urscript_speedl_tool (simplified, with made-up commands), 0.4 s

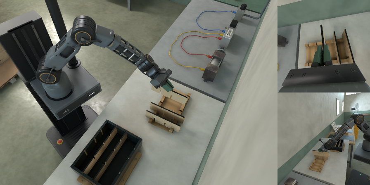R 168 888 673, 70 61 -38, -48 0 -88, 5. Base. Camera 1933, 0 81 59, 100 0 0

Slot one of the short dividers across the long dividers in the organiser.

speedl(in_tool([-0.033, 0.219, -0.090, -0.01, -0.23, 0.02]), a=5)
rq_move(255)
set_base([0.000, 0.000, 0.000])
